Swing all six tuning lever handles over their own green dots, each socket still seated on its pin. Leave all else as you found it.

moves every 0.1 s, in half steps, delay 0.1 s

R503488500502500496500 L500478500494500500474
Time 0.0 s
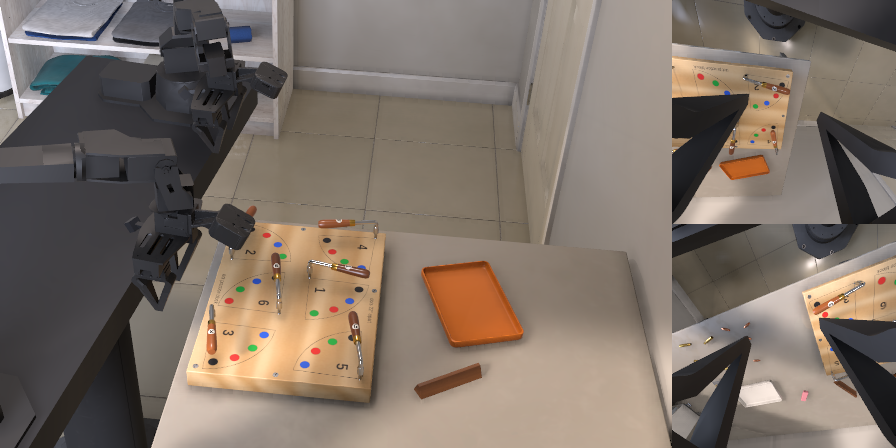C537 R448712485498600500523501597066 L457709578499600502524498597066

L506486492493504498500
L516496479493508498500
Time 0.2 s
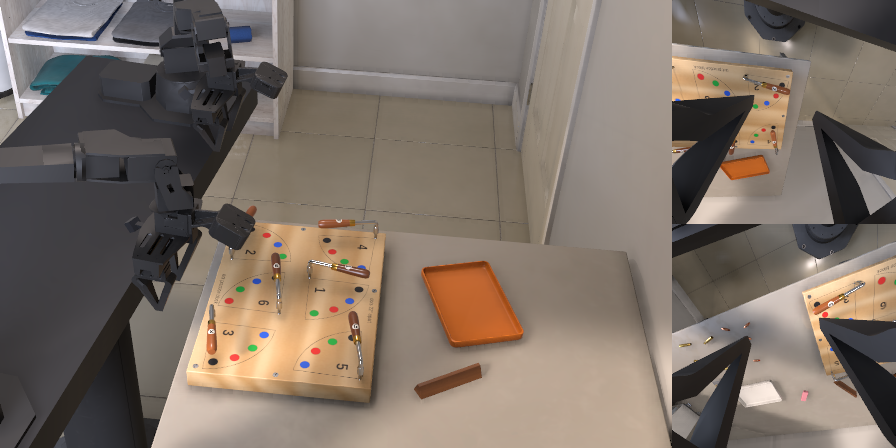C537 R448712485498600500523501597066 L457709578499600502524498597040

L531514457489522497500
L548536434483540496500
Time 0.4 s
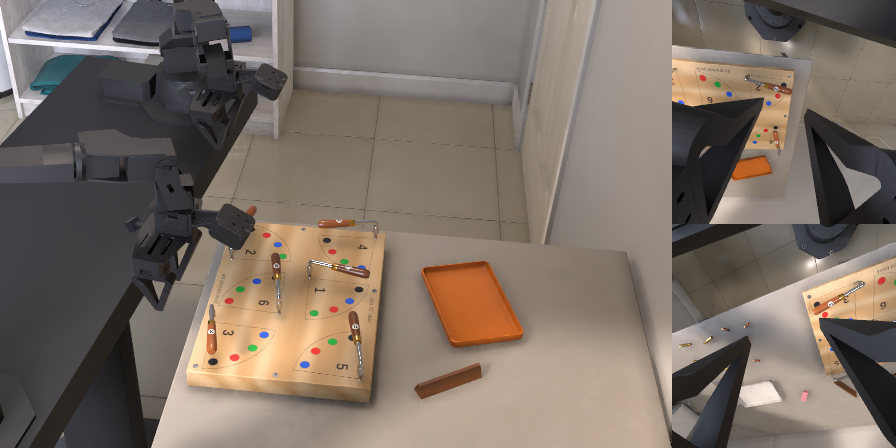C537 R448712485498600500523501597066 L458710575499600501529499596040

L566556415476562492500
L581574399468584486500
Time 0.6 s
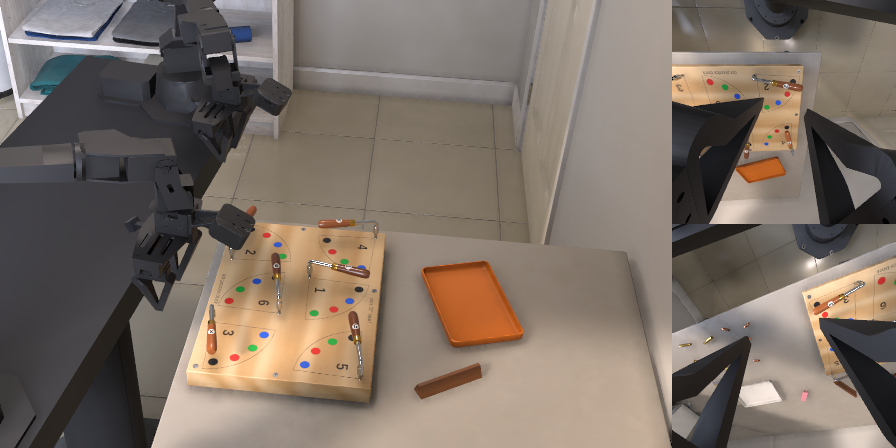C537 R448712485498600500523501597066 L462716570500600497544503590040

L588586389461598479500
L588594386459606470500
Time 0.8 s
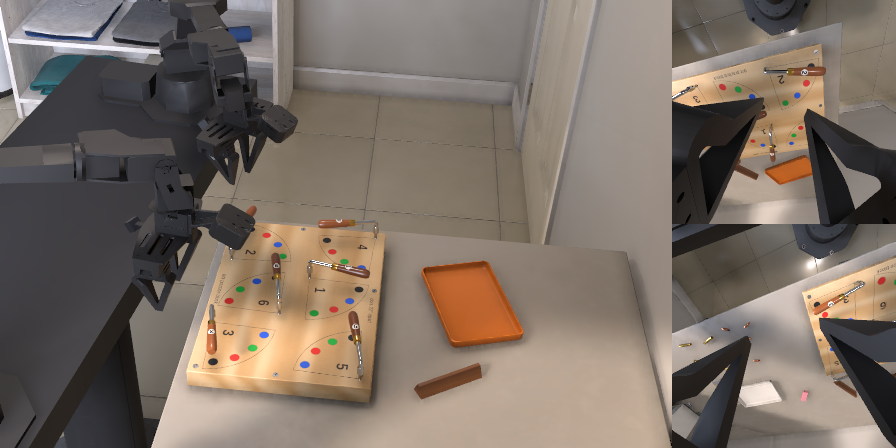C537 R448712485498600500523501597066 L468724562502599489567507574040

L578594393460602466500
L563592406466590466500
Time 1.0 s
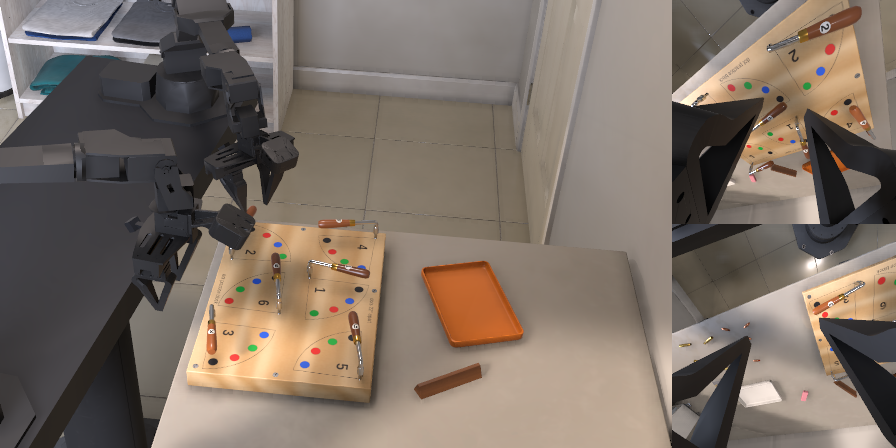C537 R448712485498600500523501597066 L475733553505597477587507549040

L544584430476570471500
L529572452485550478500
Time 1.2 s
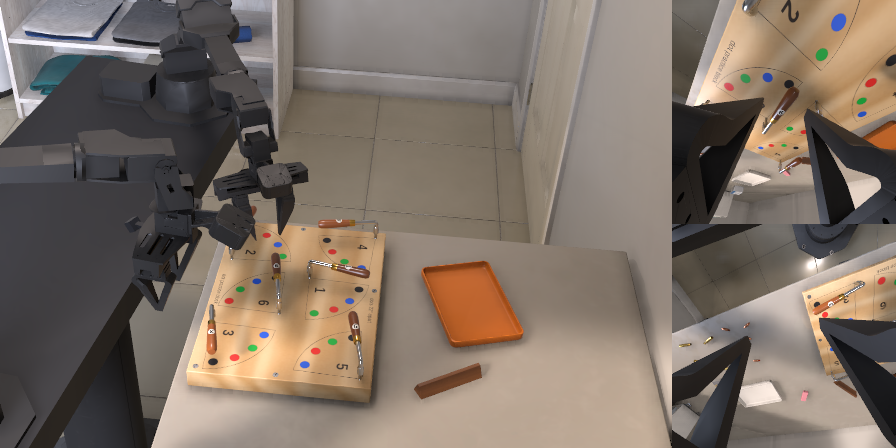C537 R448712485498600500523501597066 L478741547507595469596502527040

L520548471491532487500
L513524482493518493500
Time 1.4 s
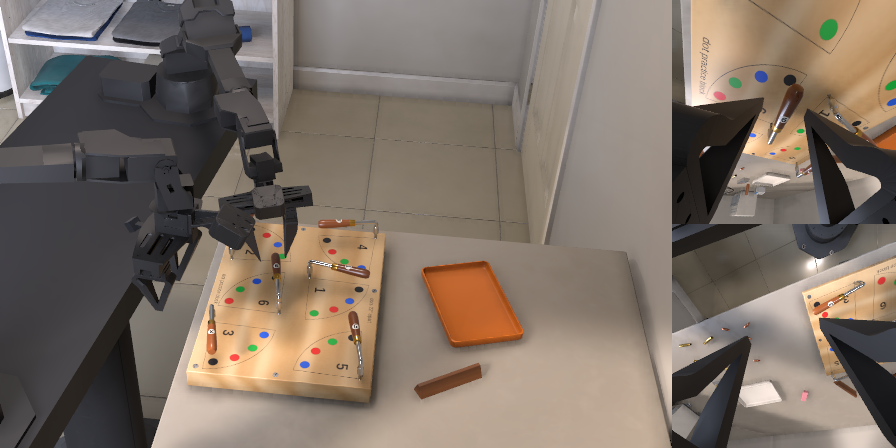C537 R448712485498600500523501597066 L479748544508594466599498516040

L512504489
L510492493494504497500
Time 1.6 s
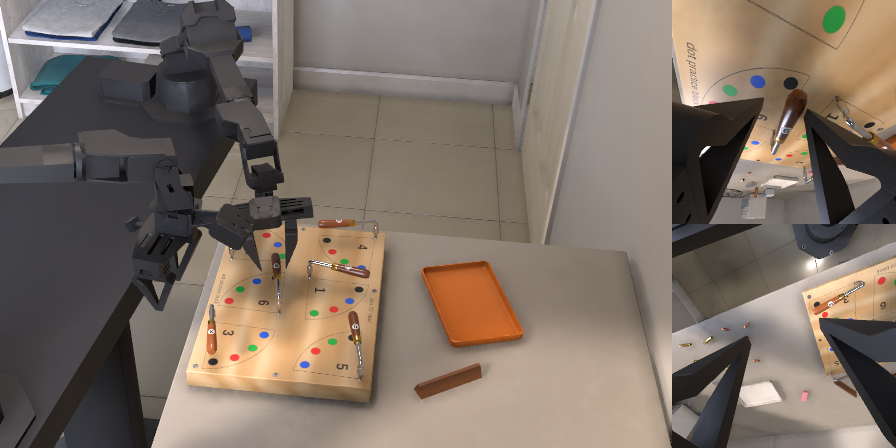C537 R448712485498600500523501597066 L480750543507594465599497513040

hold
hold
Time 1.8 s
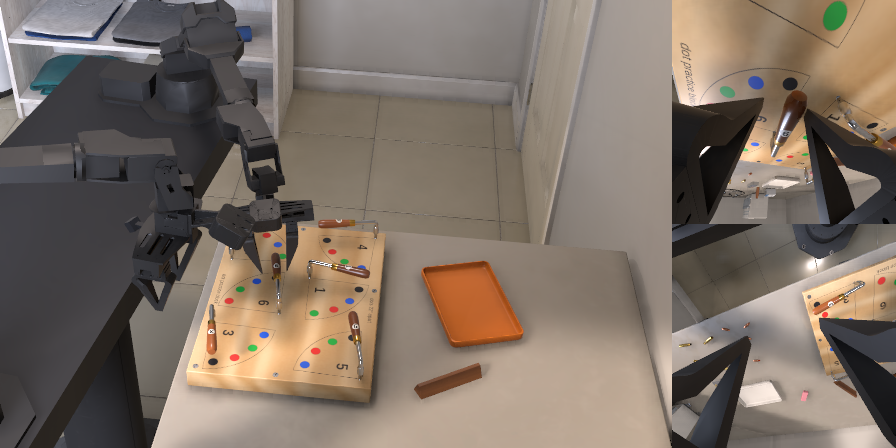C537 R448712485498600500523501597066 L480750543507593465599497512040

L509482498496500498484
L514482498
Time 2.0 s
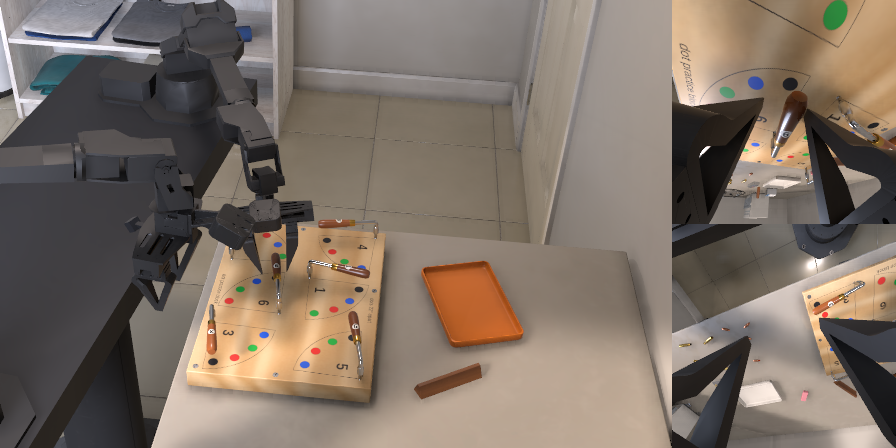C537 R448712485498600500523501597066 L480750543507593465599497512025

L517482498494500497484
L519482497
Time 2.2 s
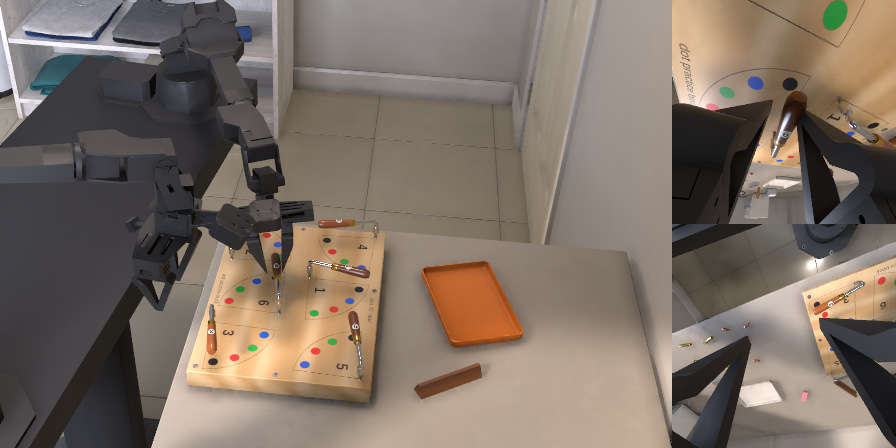C537 R448712485498600500523501597066 L481751543507593465599497513012

L510480496496498498495
L500478497496492501500
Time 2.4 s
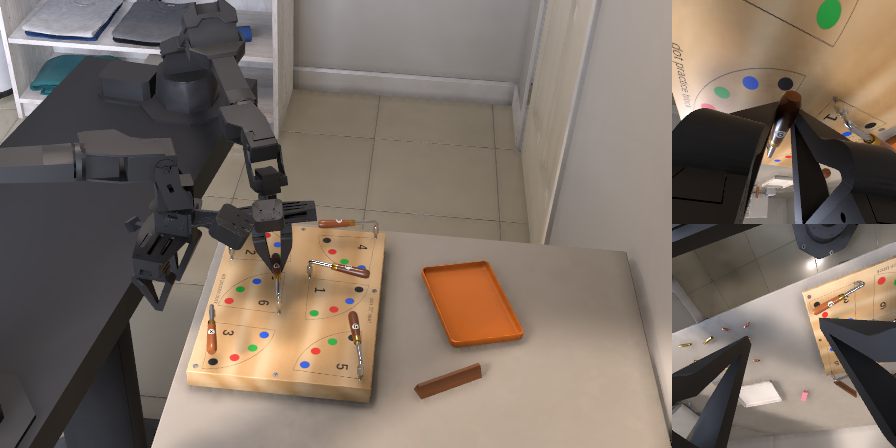C537 R448712485498600500523501597066 L481751543508593465599497512012

L492478497495482507500
L479476492494466514504
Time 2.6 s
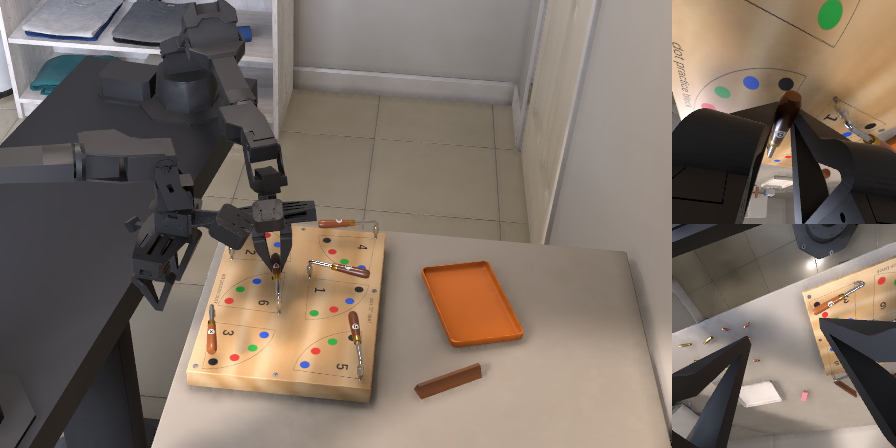C537 R448712485498600500523501597066 L481751543507593465599498516012

L469474487494452520500
L460470480490438525500
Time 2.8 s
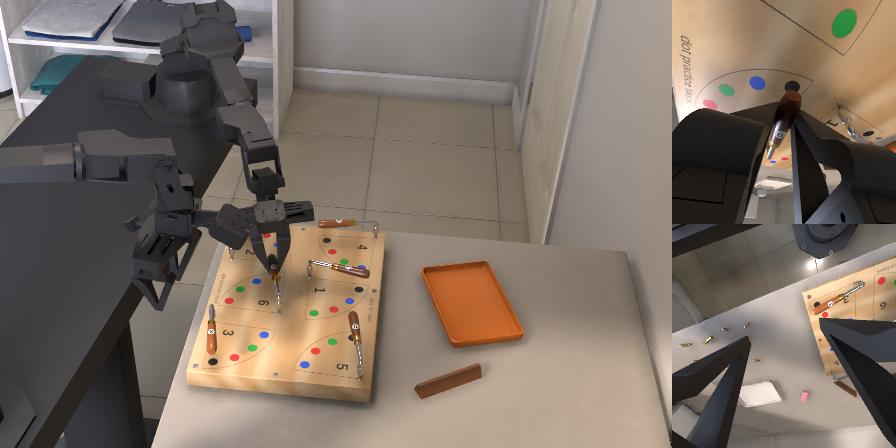C537 R448712485498600500523501597066 L479751543507594465596503527013

L447470472487430531490
L441470462483428532500
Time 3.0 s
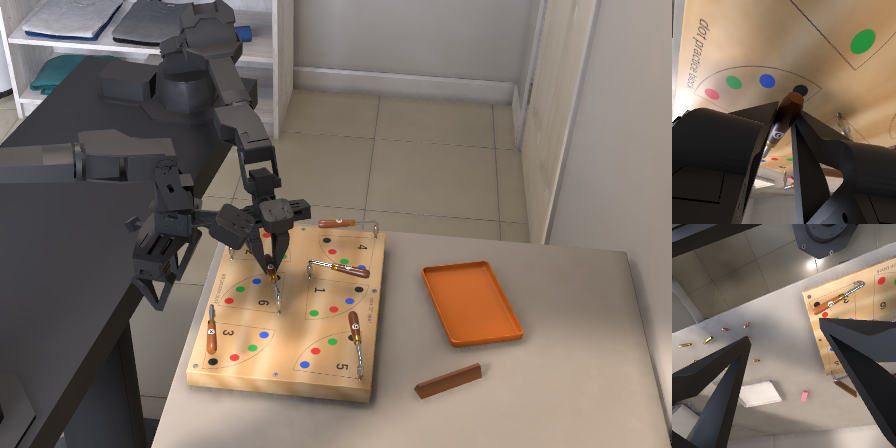C537 R448712485498600500523501597066 L476751542506594466589510545013

L442470455480426532500
L451470453479430530500
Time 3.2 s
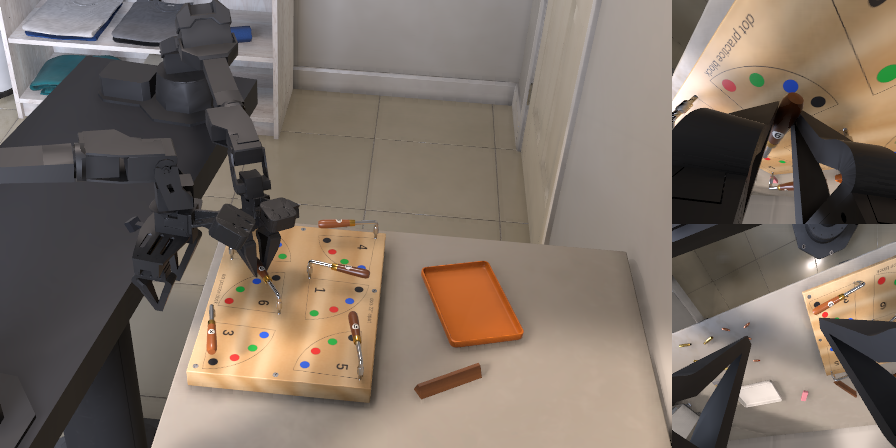C537 R448712485498600500523501597066 L472751540506593464577519561012

L458470454478436529500
L468468459478448523500
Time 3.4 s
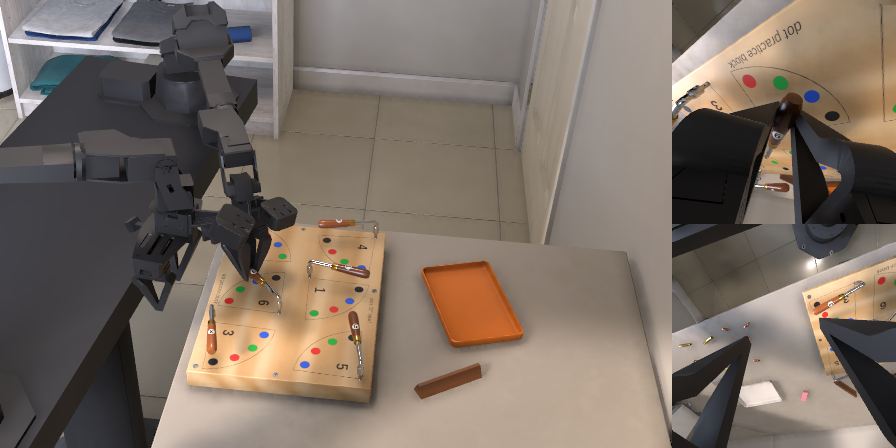C537 R448712485498600500523501597066 L469751537505592461562527573012

L476468465481458518504
L483470472484472512500
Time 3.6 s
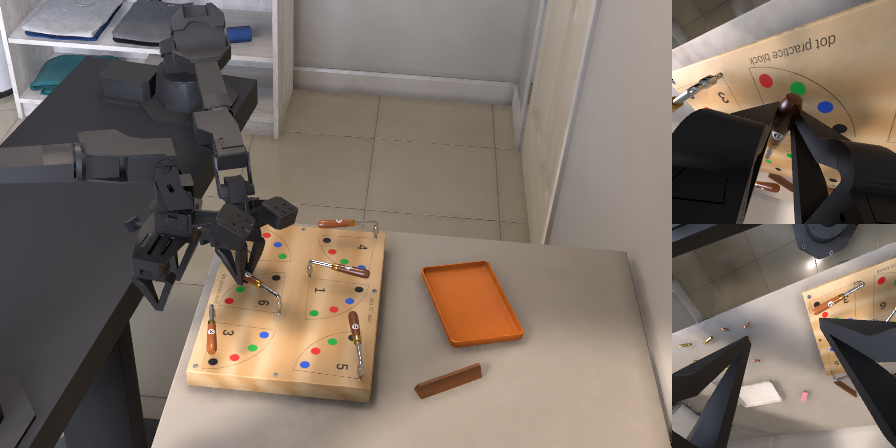C537 R448712485498600500523501597066 L467751535506591459551533579012

L488470478488482508500
hold
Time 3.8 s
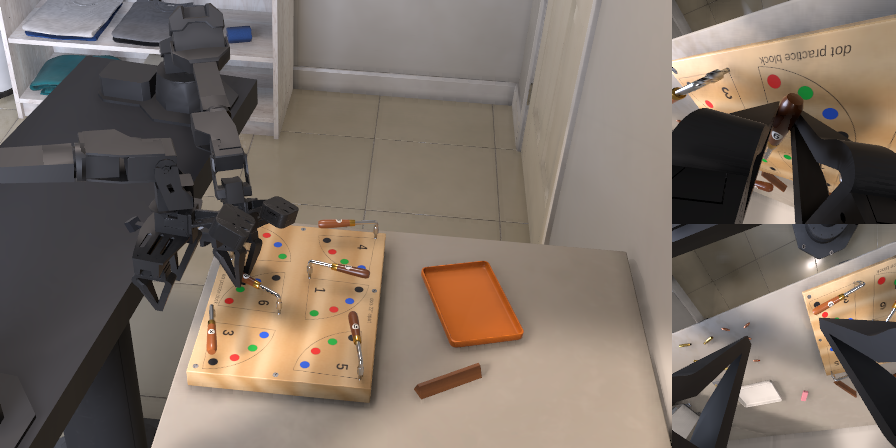C537 R448712485498600500523501597066 L467751535506590458546535582012

hold
hold
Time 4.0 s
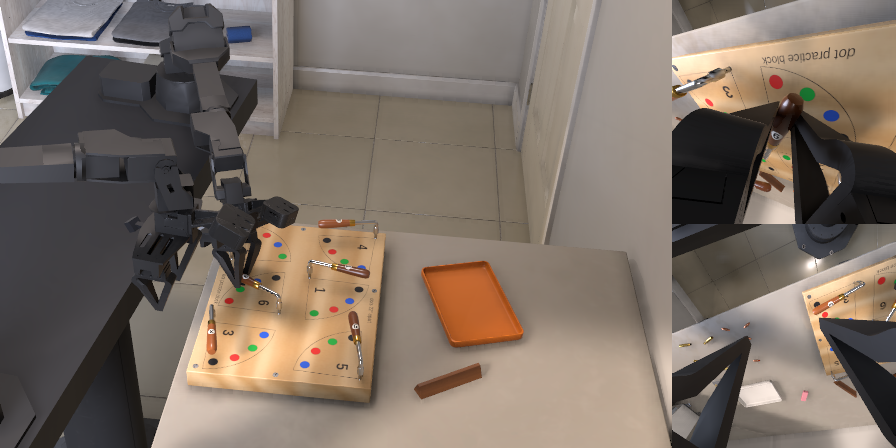C537 R448712485498600500523501597066 L467751535506590458545536582012

L491470484
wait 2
R503488500502500496474 L493470487493498501528
L495470488
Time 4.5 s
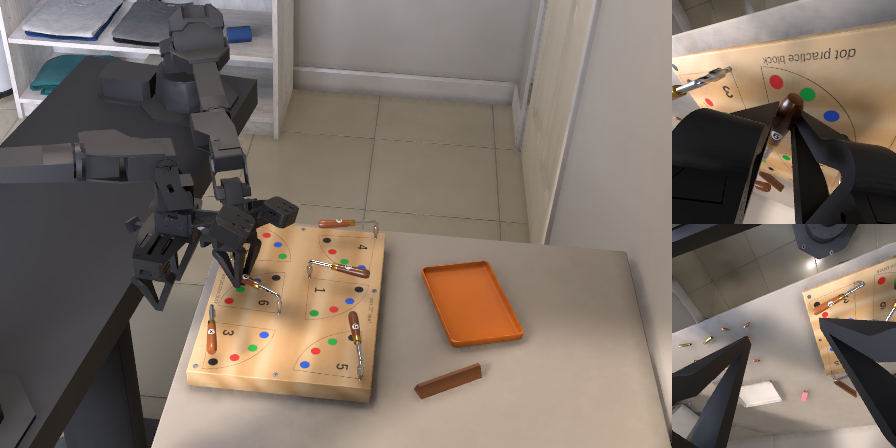C537 R448712485498600500523501597066 L467751535506590458545536582012

L499472493494500500500
R501490501 L503472500496504498500
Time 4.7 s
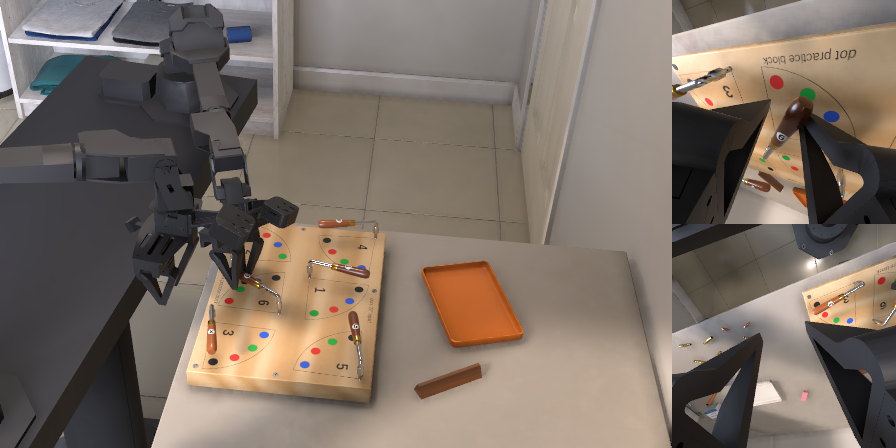C537 R448712485498600500523501597040 L467751534506590458544536582040

R504500504503506494500 L503462506499508496500
R508512509503512494500 L501446513502514493500
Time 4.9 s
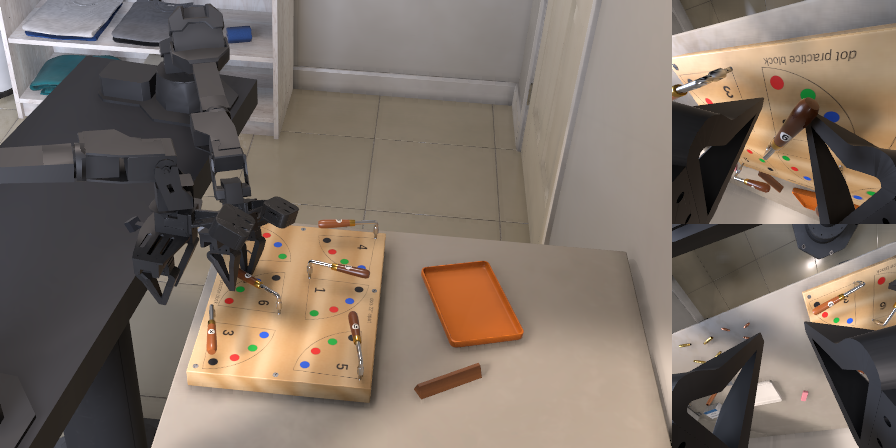C537 R448712485498600500523501597040 L466751535505591458545536582040

R512530516503526494500 L502420523505528487500
R519548523504540496500 L504396534508544482500
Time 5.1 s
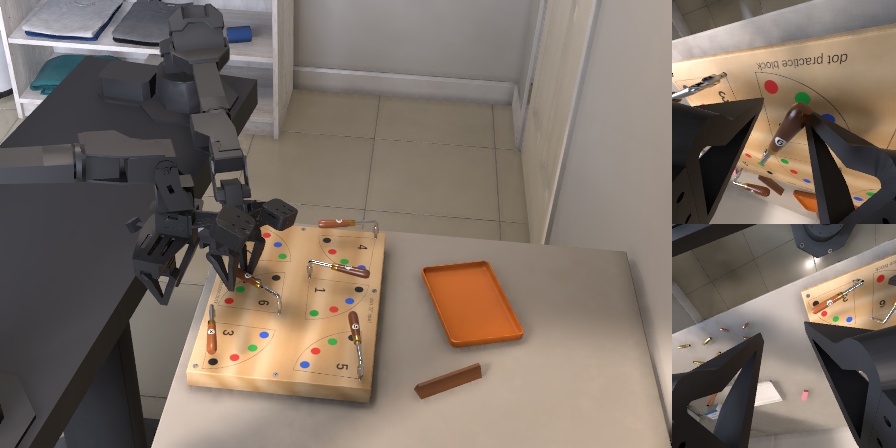C537 R449713486500600501527500596040 L466752537504592461548532581040

R524568538506560497500 L506384563516568479500
R528582545506576497500 L509390592526586478500
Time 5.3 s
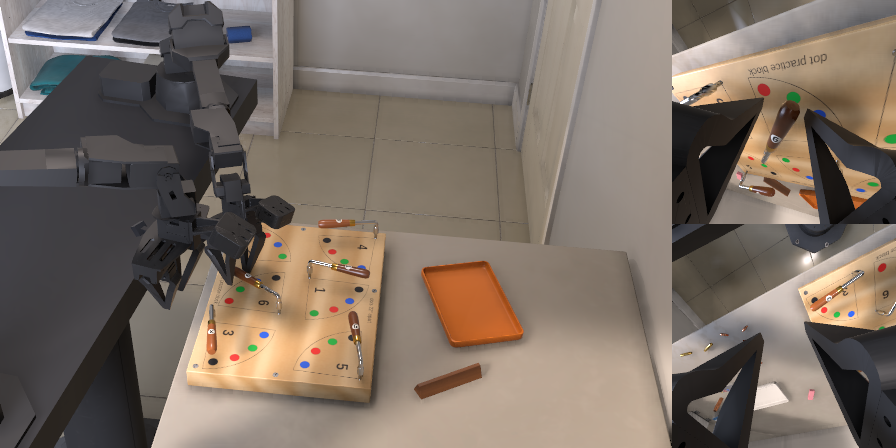C537 R450717487501600501539498592040 L465748540503594465561526575040

R529590549506586500500 L513412621535596484500
R528592548506590500500 L516436638536600489500
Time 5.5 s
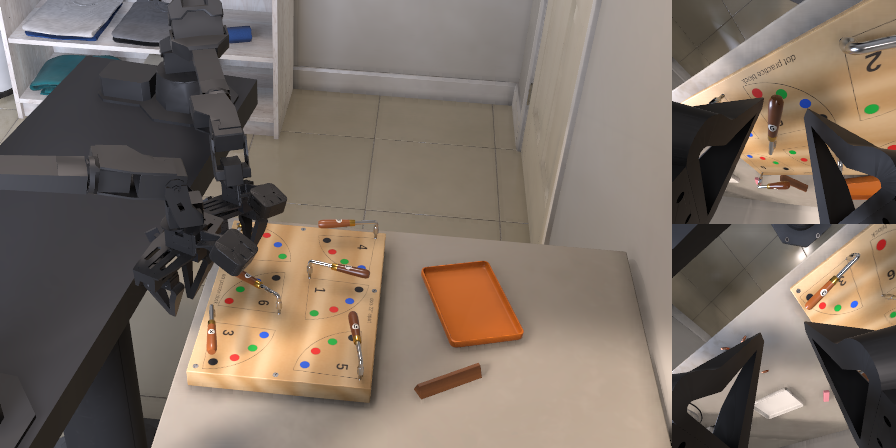C537 R453724490501600503559497580040 L465743547501597474580515558040

R527594544506590500500 L517462642527598491500
R522596539506590500500 L516484635514596492500
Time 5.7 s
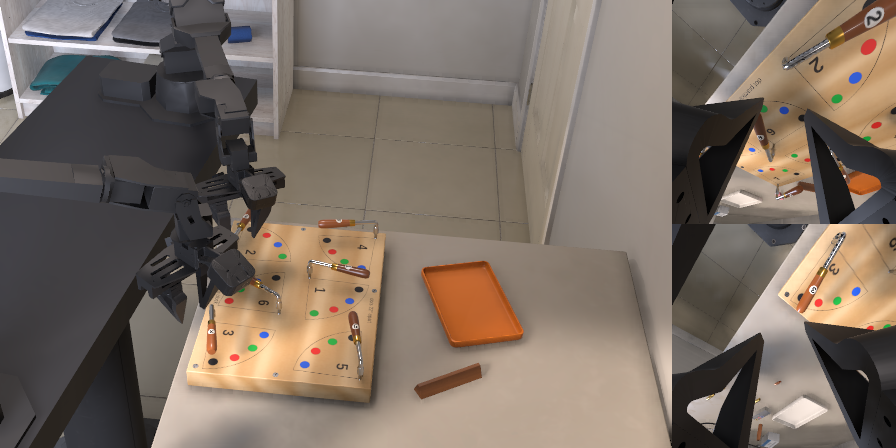C537 R455732494501600503578497562040 L466741558497599487594507534040

R519590529506580500500 L513510608503586492500
R513582518506570500500 L510530578495574491500
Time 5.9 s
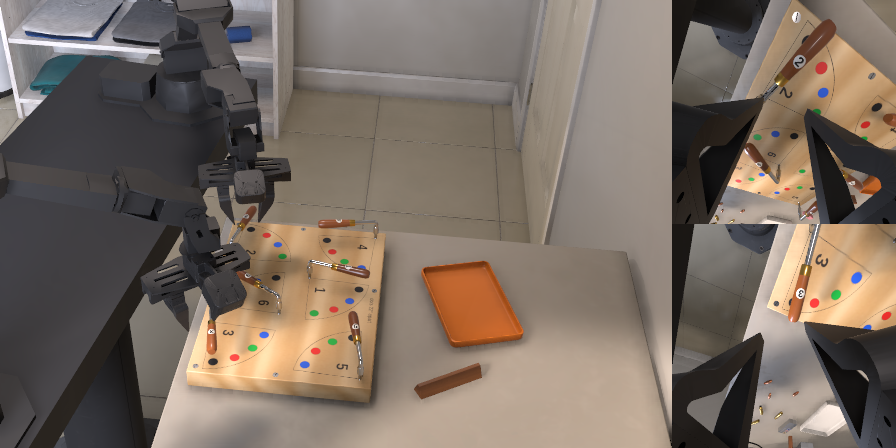C537 R457740496502600504592496540040 L467743569495600494600506507040

R509568510504552499500 L505534544492554491500
R505552509503538497500 L502528520492538494500
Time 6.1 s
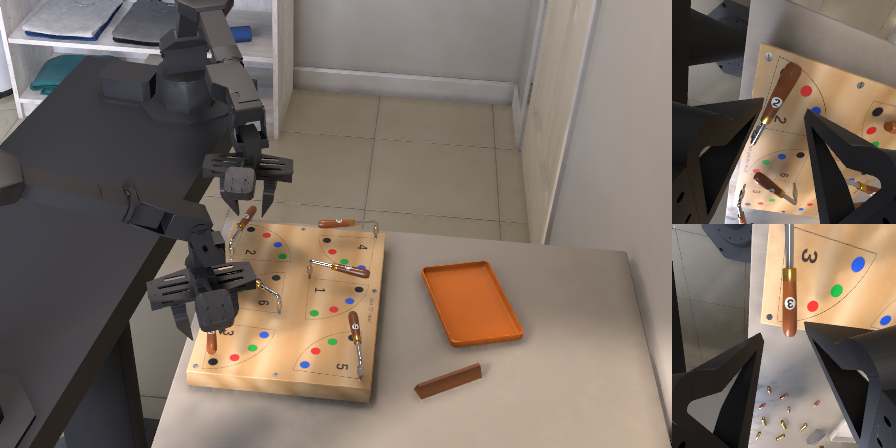C537 R458746498502600505598497521040 L467748576495600495599504487040

R503534506501522499500 L503508503492524494500
R501518504501512499500 L504492496
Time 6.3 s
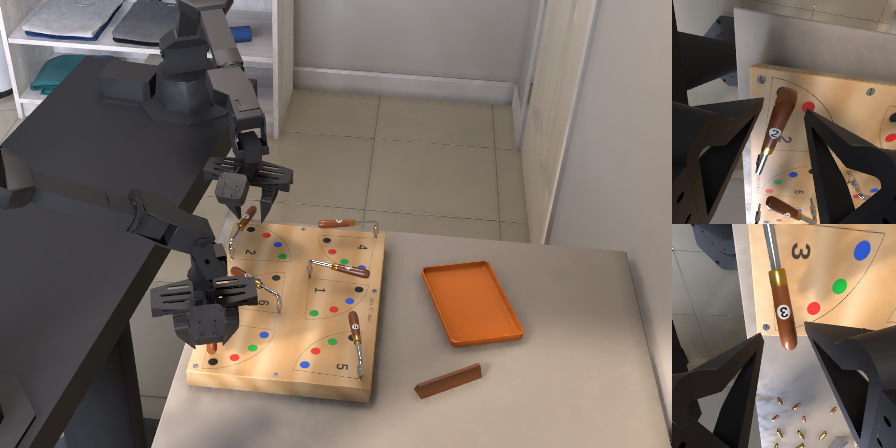C537 R458751498503600505599496511040 L467752578495600495597503477040

hold
hold
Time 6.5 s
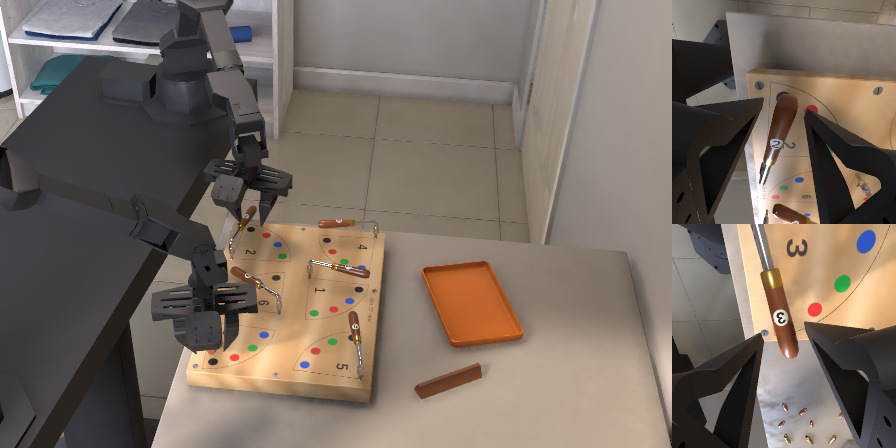C537 R458752498503600505600496508040 L467753578496600494596503474040

hold
hold
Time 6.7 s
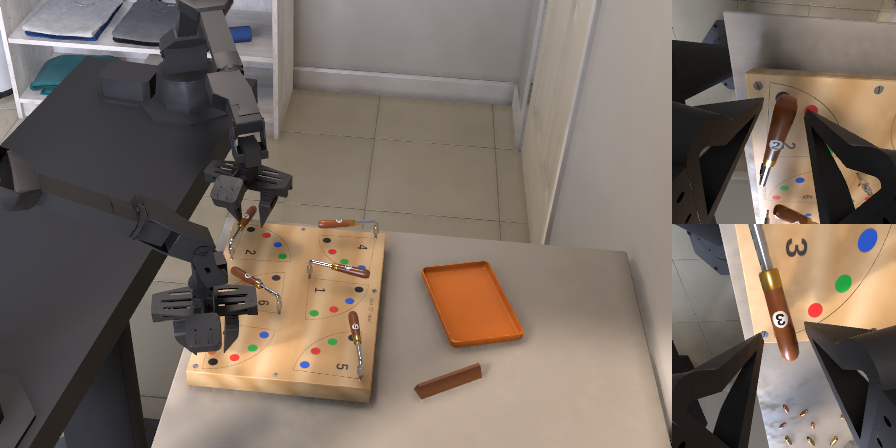C537 R458753498503600505600496508040 L467753578496600494596502473040

R504498504501502499484 L500478494493502498484
R507496505501502499469 L499478496493502498469
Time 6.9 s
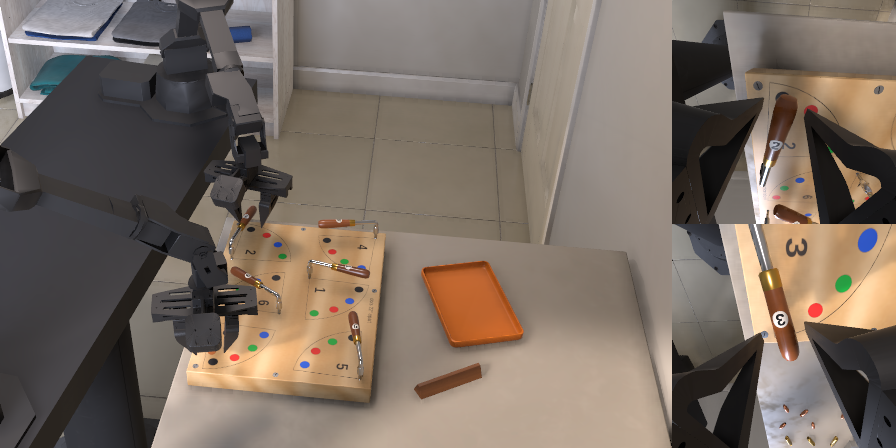C537 R458753498503600505600496508031 L467753578496600494596502473025

L499478493
R508492506501500499495 L500474492494504497497
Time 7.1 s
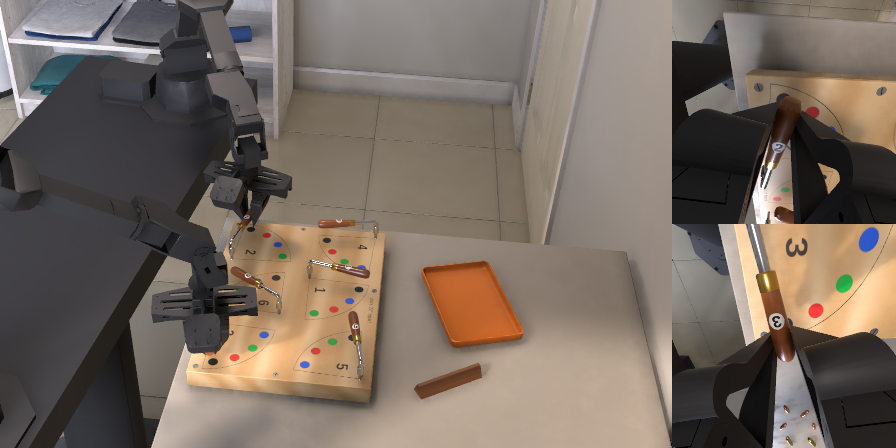C537 R458753498503600505600496507012 L467754578496600494596503473011

R512490508501492499500 L506472489494512497500
R519488509500484497500 L513472485493524495500
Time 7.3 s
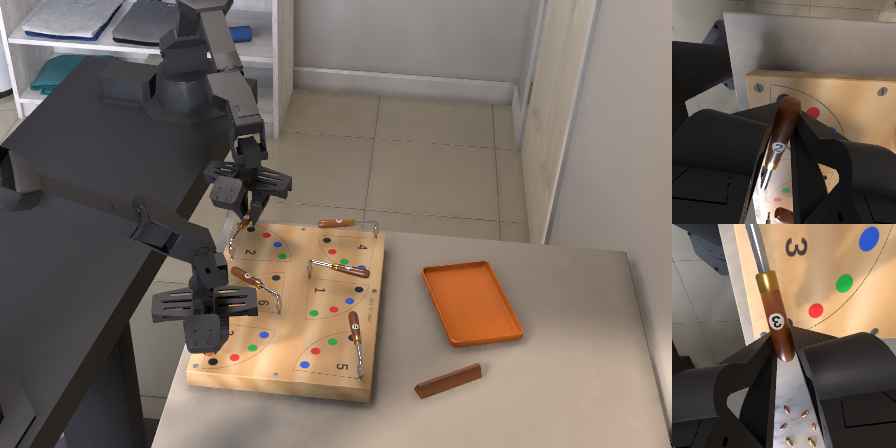C537 R458753498503600505600497507012 L467754578496600494596503472010

R528490512500472497504 L526470478493540495500
R538490514499462496500 L537472472492554494500
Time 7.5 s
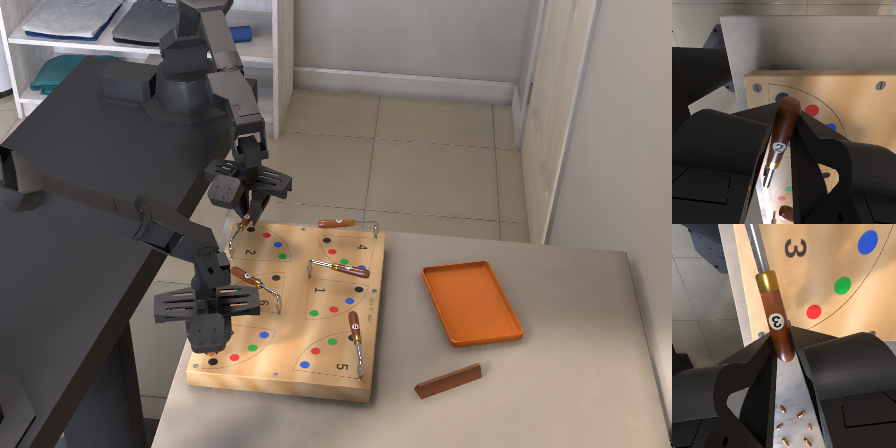C537 R460753498503600505599497513012 L468753577496600494593502463011

R545490519500450494500 L545476461492568494500
R551490523500442494500 L553474448488578492500
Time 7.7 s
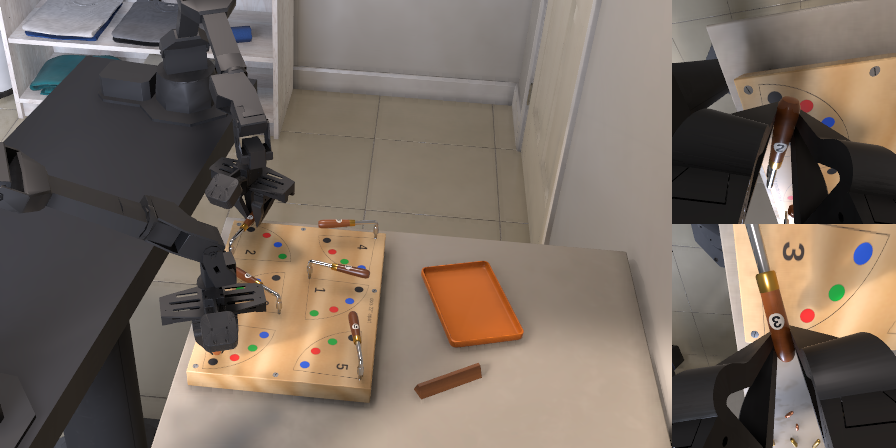C537 R462753498502600505597497525012 L470753576495600495585502448011

R554490529502438493500 L553474440486584491500
R555490533500438494500 L548474434485586489500
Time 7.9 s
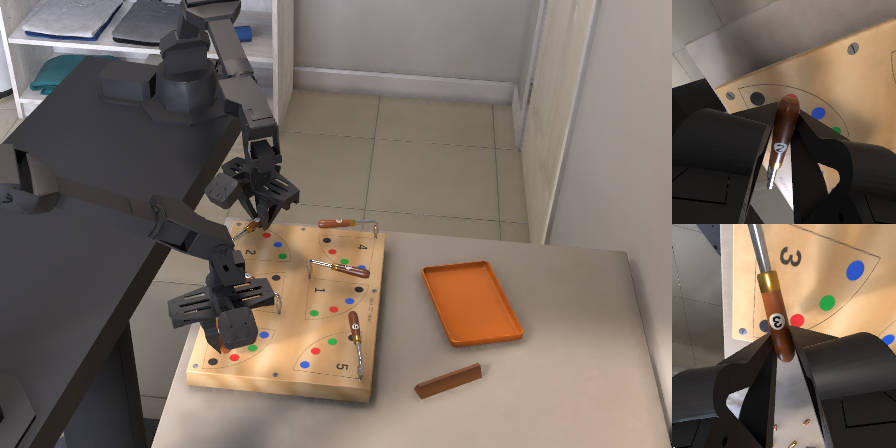C537 R465753500502600505591497540012 L474754573495600495571500429011

R552486539502438493500 L540474428484586488500
R551484543500438492500 L531472425481584485500
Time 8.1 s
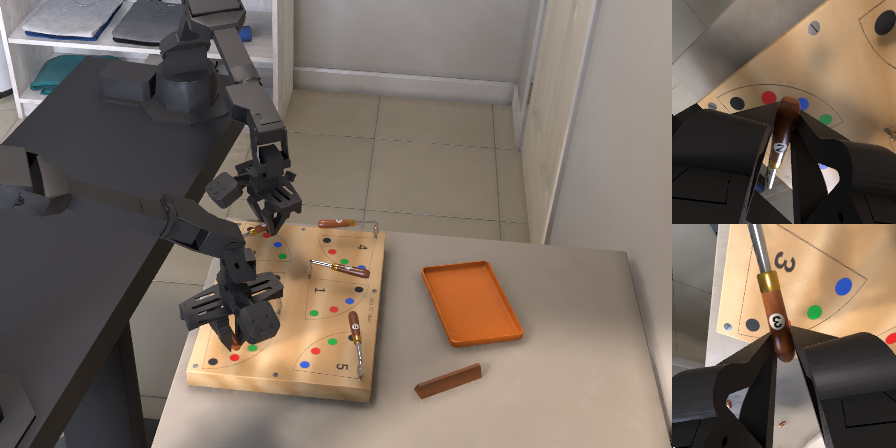C537 R469753501501600505584497555012 L478754569495600494552497415011

R545482546500440492500 L522472423478580485500
R541482544500444492500 L513472426477572483500
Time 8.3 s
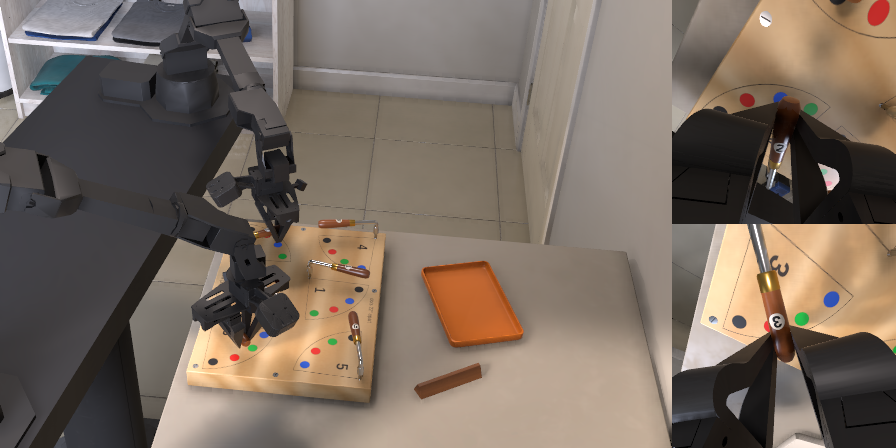C537 R472753503501600505574496567012 L480754565496600492531493405011

R534482542502454493500 L507472434477558483500
R528484537502464493500 L501474445478544485500
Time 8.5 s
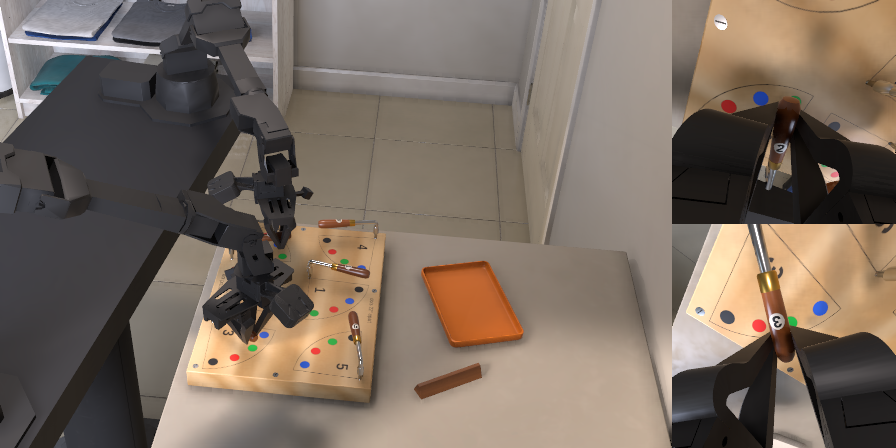C537 R474753505500600505565496576012 L481754561498599488514489402011

R521484532502474493500 L499474455481530488500
R517484528502482493500 L499474463485520492500
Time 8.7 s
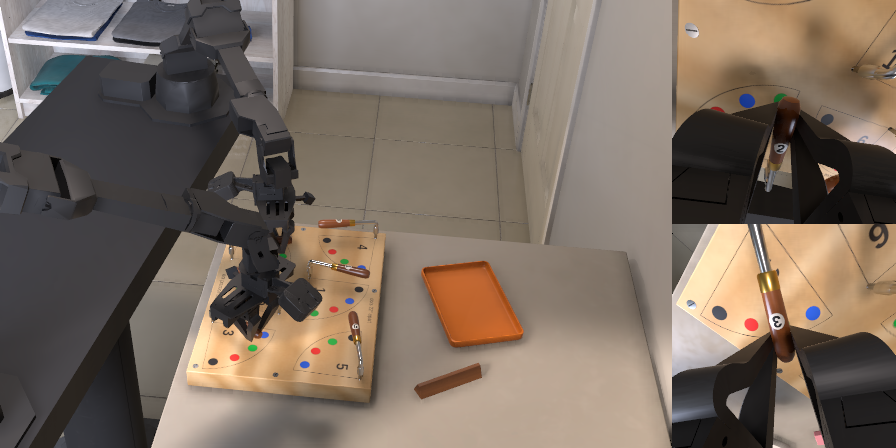C537 R475753507500600505560496580012 L481753559499599485505485401011

L497474470489514494500
hold
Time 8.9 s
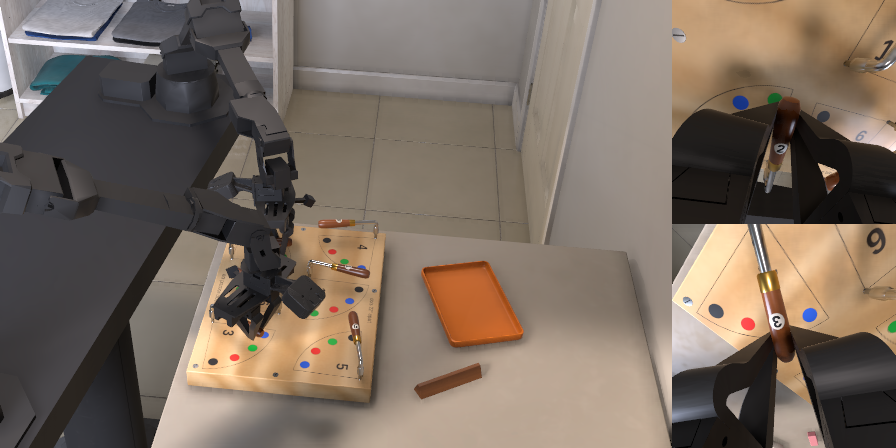C537 R475753507500600504558497581012 L481754558499599484501484401011

hold
L497472479490504495500
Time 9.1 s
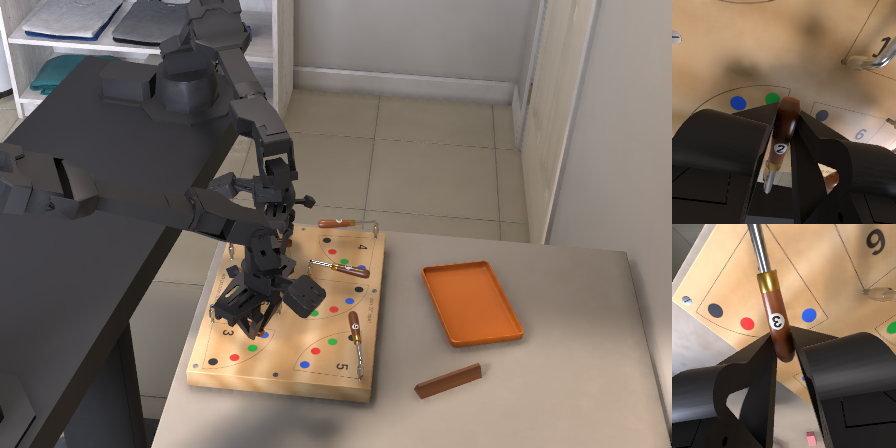C537 R475753507500600504558497582012 L481753558499599484500484401011

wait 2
R515484522503488492500
R516484526503486492500
R516484526503486492500
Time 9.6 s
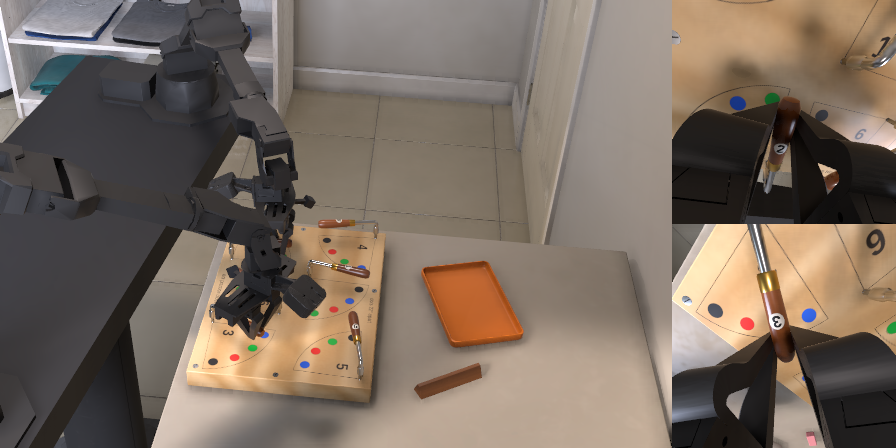C537 R475753507500600504557496582012 L481753558499599484500484401011

R515484525502488493500
hold
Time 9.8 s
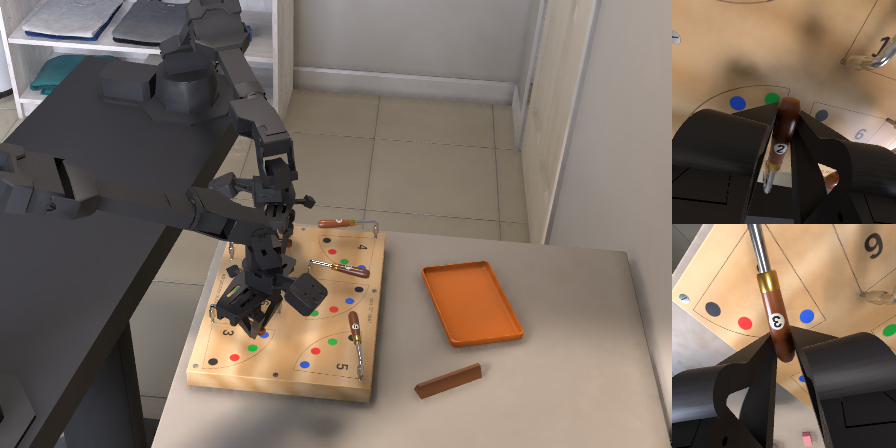C537 R475753508500600505555496584012 L481753558499599484500484401011

hold
hold
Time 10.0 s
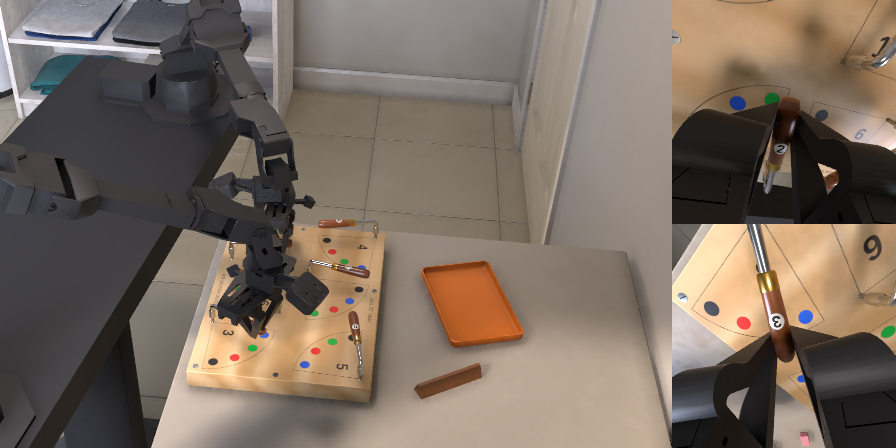C537 R476753508500600504554497584012 L481753558499599484500484401011

R509484516505494493528 L495472483492504497530
R508484512 L495472488494504497500
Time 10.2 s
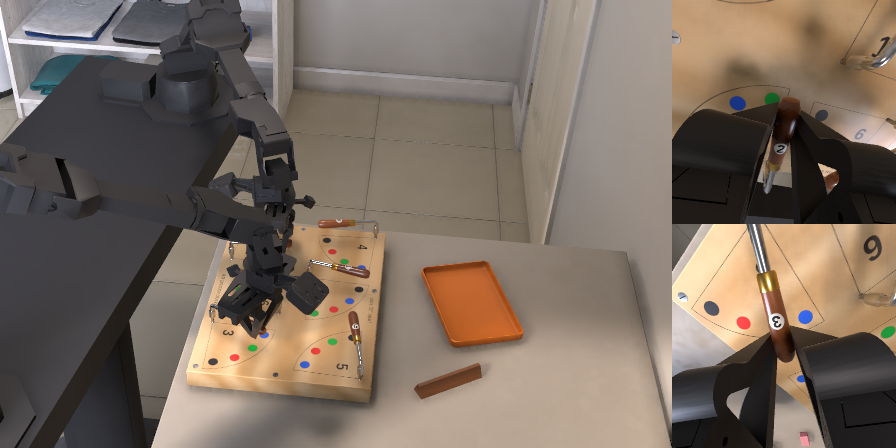C537 R476753508500600504554497584012 L481753558499599484500484401010

R503484506 L493474493496502498500
R497480497502500496500 L493472501499502499500
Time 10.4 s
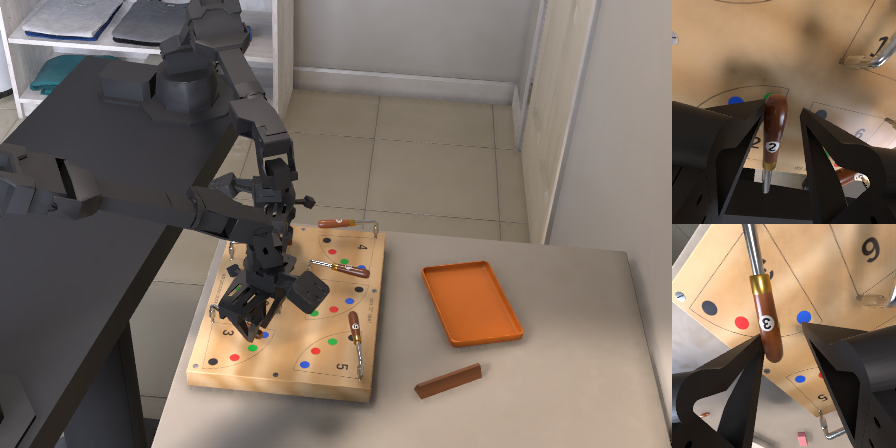C537 R476753508501600505553495585040 L481753558499599484500484401040

R498464491502506496500 L497462503499500499500
R506438492502512496500 L500444503496498498500
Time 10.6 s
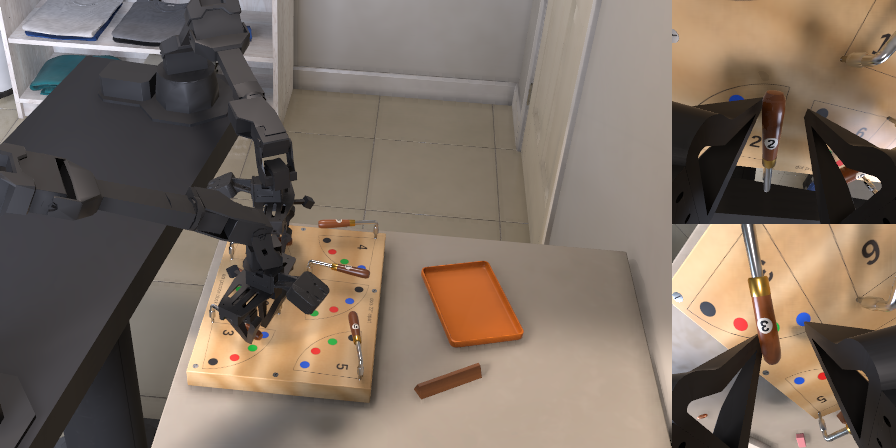C537 R475754508500600505553496585040 L481754558499599485500485401041

R524408494503526494500 L508416503492496497500
R553388495505540493500 L520388506487492495500
